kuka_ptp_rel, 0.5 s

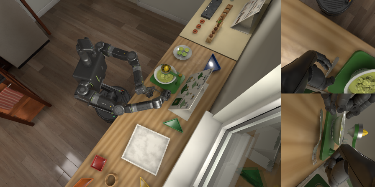R joints 78 11 -50 42 93 -59 -116, 731 -38 55, 72 24 -65, -35 94 -4, 0, tips 21 44 80, 18 46 124, 6 43 75, -10 40 67, -22 39 60. L joints 99 -8 -92 59 70 -100 -67, 571 -11 80, 61 66 -44, 29 33 90, 26, tips 15 -26 125, 24 -67 126, 6 -67 125, -10 -40 66, -21 -39 59. Torso joints 245. Base. Camera 707 -600 1387, -17 37 -92, 97 24 -8

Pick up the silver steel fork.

R: PTP_REL {A1 -2.15, A2 1.09, A3 -1.48, A4 2.32, A5 0.76, A6 2.02, A7 -0.03}
L: PTP_REL {A1 0.14, A2 0.02, A3 0.06, A4 0.06, A5 0.05, A6 -0.09, A7 0.00}
L: GRIP(25.6)
SET_torso({t1 -0.9})
